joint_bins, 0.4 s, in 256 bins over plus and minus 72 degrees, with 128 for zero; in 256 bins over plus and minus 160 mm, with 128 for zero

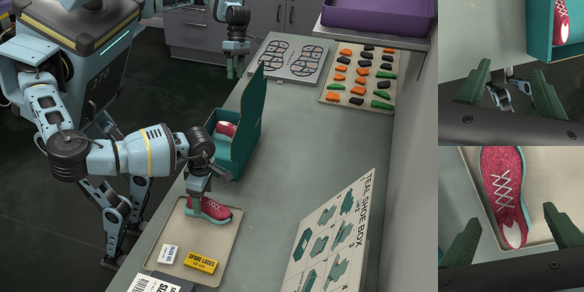R joints 105 45 -90 86 85 -83 39, 556 -284 868, -2 1 -100, 4 -100 -1, 77. L joints 107 63 -83 112 100 -70 29, 476 241 961, 8 -41 -91, -31 -88 37, 50. Torso joints 428. Base. Camera 904 -1005 1751, -28 70 -65, 94 35 -3

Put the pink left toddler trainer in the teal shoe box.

124 126 125 125 126 134 127 177 128 128 128 128 128 128 128 115 128 128 128 128
